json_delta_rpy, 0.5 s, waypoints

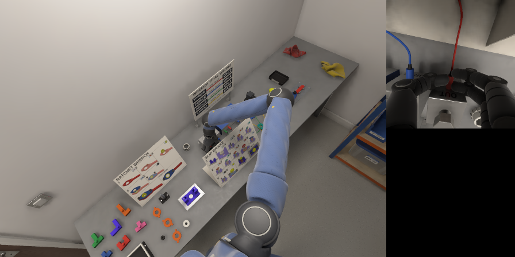R 560 -643 841, 5 -2 -100, 11 99 -1, 4, tips 0 -15 158, 15 11 158, -15 12 160. Base. Camera 105 -117 2245, 40 -35 -85, -81 -57 -14

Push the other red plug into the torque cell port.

{"arm": {"position": {"x": -0.3, "y": 0.9, "z": 0.0}, "rotation": {"roll": 0.0, "pitch": -0.2, "yaw": 0.2}, "grip": 0.12, "thumb": {"thumb_x": 0.0, "thumb_y": -8.3, "thumb_z": 1.3}, "index": {"index_x": 0.0, "index_y": 10.9, "index_z": 1.3}, "middle": {"middle_x": 0.0, "middle_y": 9.9, "middle_z": 0.0}}, "base": {"forward": -0.1, "left": 0.1, "turn_left": 0.0}}
